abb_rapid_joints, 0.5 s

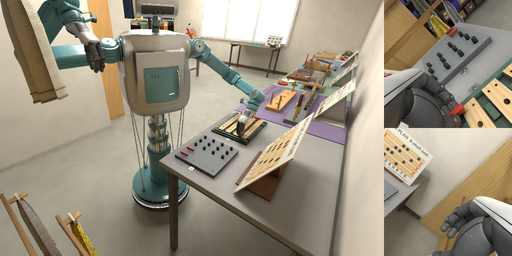R joints 70 75 -15 127 -84 103 -150, 356 -330 432, 0 0 -100, 95 30 0, 33, tips 15 23 124, 24 71 125, 6 70 125. L joints 21 54 -23 87 89 -66 -64, 432 347 32, 0 0 -100, -40 92 0, 6, tips 15 -36 124, 24 -57 125, 7 -57 126. Torso joints 358. Base. Camera 1105 -369 595, -75 43 -50, 48 88 4
T_ROB_R: MoveAbsJ [70.1,74.5,-14.8,126.5,-84.3,103.0,-149.7], vmax, fine, tool0;
T_ROB_R: g_MoveTo 32.8;
T_ROB_R: Set_thumb [14.7,22.8,124.4];
T_ROB_R: Set_index [23.8,70.7,125.1];
T_ROB_R: Set_middle [6.1,70.5,125.2];
T_ROB_L: MoveAbsJ [21.4,54.1,-23.4,86.9,88.9,-66.3,-63.9], vmax, fine, tool0;
T_ROB_L: g_MoveTo 5.5;
T_ROB_L: Set_thumb [15.2,-36.0,123.9];
T_ROB_L: Set_index [23.7,-56.5,125.3];
T_ROB_L: Set_middle [6.7,-56.6,125.5];
Set_torso [357.7];
Set_base [0.0,0.0,0.0];

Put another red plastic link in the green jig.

T_ROB_R: MoveAbsJ [70.2,74.4,-14.9,126.5,-84.3,103.1,-149.7], vmax, fine, tool0;
T_ROB_R: g_MoveTo 32.7;
T_ROB_R: Set_thumb [14.8,22.5,124.5];
T_ROB_L: MoveAbsJ [21.3,53.4,-23.7,86.0,88.6,-66.0,-64.8], vmax, fine, tool0;
T_ROB_L: g_MoveTo 0.0;
T_ROB_L: Set_thumb [15.2,-45.0,120.9];
T_ROB_L: Set_index [22.7,-51.4,123.4];
T_ROB_L: Set_middle [6.2,-51.0,123.1];
Set_base [0.0,0.3,0.0];
